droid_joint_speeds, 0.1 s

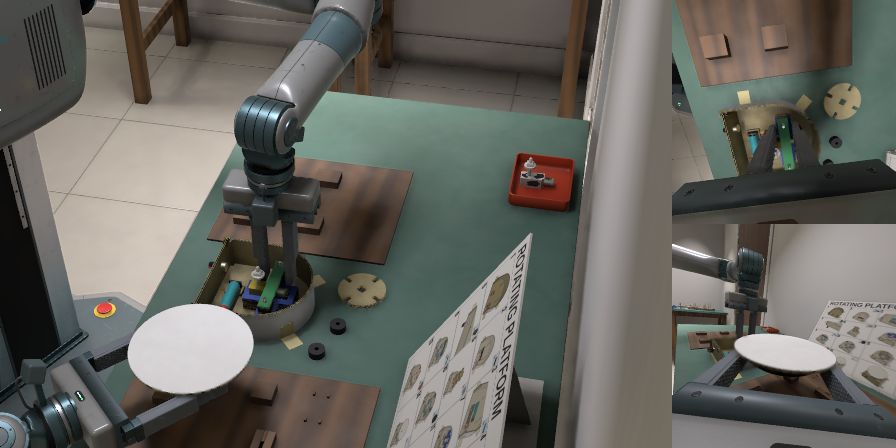R joints 56 59 -75 90 -2 43 -111, 657 -204 97, 31 95 0, 95 -31 0, 114. L joints 91 20 -96 98 -90 84 12, 593 35 38, 0 0 -100, 91 41 0, 28. Torso joints 615. Base. Camera 1410 -852 1093, -48 61 -63, 79 61 -2

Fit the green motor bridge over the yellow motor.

[0.00, 0.00, 0.00, 0.00, -0.01, -0.01, 0.00, 0.13, 0.03, 0.00, 0.02, 0.01, 0.03, 0.03, 0.00, 0.78, 0.000, 0.000, 0.000, 0.00]
